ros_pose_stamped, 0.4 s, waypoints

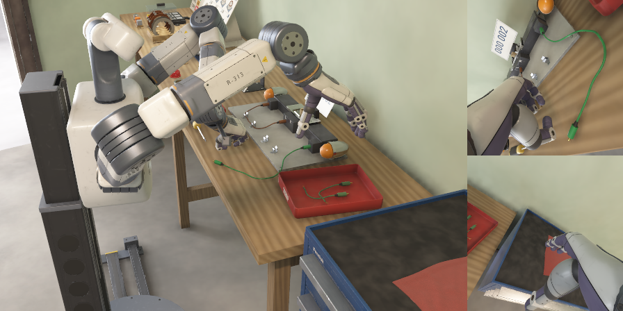R 504 -396 357, 0 0 -100, 100 0 0, 96, tips 15 -12 123, 21 106 124, 4 106 125, -13 107 122, -28 104 102. L 380 126 43, -15 41 -90, -95 -32 1, 12, tips 17 -28 106, 18 -66 108, 6 -44 74, -10 -40 66, -22 -39 59. Base. Camera 167 -1274 839, 14 85 -50, 99 -17 -2
right_pose: {position: {x: 0.5035, y: -0.3960, z: 0.3569}, orientation: {x: -0.707, y: -0.707, z: 0.001, w: 0.000}}
right_gripper: {position: 0.0960}
right_thumb: {thumb_x: 0.0149, thumb_y: -0.0120, thumb_z: 0.1231}
right_index: {index_x: 0.0211, index_y: 0.1056, index_z: 0.1242}
right_middle: {middle_x: 0.0039, middle_y: 0.1063, middle_z: 0.1253}
right_ring: {ring_x: -0.0126, ring_y: 0.1067, ring_z: 0.1216}
right_little: {little_x: -0.0281, little_y: 0.1044, little_z: 0.1022}
left_pose: {position: {x: 0.3804, y: 0.1255, z: 0.0425}, orientation: {x: -0.792, y: 0.569, z: 0.182, w: 0.126}}
left_gripper: {position: 0.0117}
left_thumb: {thumb_x: 0.0174, thumb_y: -0.0282, thumb_z: 0.1063}
left_index: {index_x: 0.0175, index_y: -0.0661, index_z: 0.1076}
left_middle: {middle_x: 0.0061, middle_y: -0.0437, middle_z: 0.0743}
left_ring: {ring_x: -0.0101, ring_y: -0.0402, ring_z: 0.0660}
left_little: {little_x: -0.0217, little_y: -0.0395, little_z: 0.0595}
base: {forward: 0.0000, left: 0.0000, turn_left: 0.000}

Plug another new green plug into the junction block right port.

right_pose: {position: {x: 0.5032, y: -0.3964, z: 0.3569}, orientation: {x: -0.707, y: -0.707, z: 0.000, w: 0.000}}
left_pose: {position: {x: 0.3364, y: 0.1238, z: 0.0228}, orientation: {x: -0.890, y: 0.397, z: 0.207, w: 0.090}}
left_gripper: {position: 0.0121}
left_thumb: {thumb_x: 0.0179, thumb_y: -0.0275, thumb_z: 0.1070}
left_index: {index_x: 0.0172, index_y: -0.0666, index_z: 0.1073}
left_middle: {middle_x: 0.0061, middle_y: -0.0439, middle_z: 0.0745}
left_ring: {ring_x: -0.0099, ring_y: -0.0403, ring_z: 0.0658}
left_little: {little_x: -0.0214, little_y: -0.0395, little_z: 0.0595}
base: {forward: 0.0001, left: -0.0001, turn_left: 0.000}
